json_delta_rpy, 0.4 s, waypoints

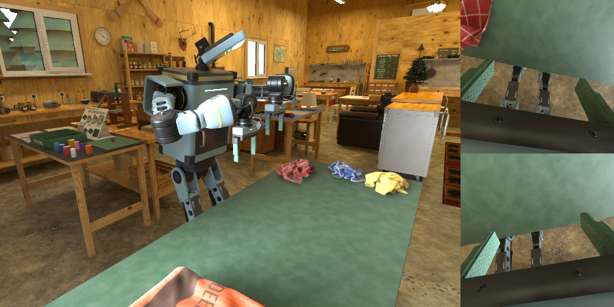R 416 -200 1051, 0 0 -100, 0 -100 0, 110. L 416 36 1111, 0 -1 -100, -1 -100 1, 110. Base. Camera 1006 -1063 1374, -59 76 -29, 79 61 -2

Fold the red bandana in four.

{"right": {"position": {"x": 0.2, "y": 0.1, "z": 0.0}}, "left": {"position": {"x": 0.2, "y": 0.1, "z": -0.1}}, "base": {"forward": -6.0, "left": 59.7, "turn_left": 0.0}}
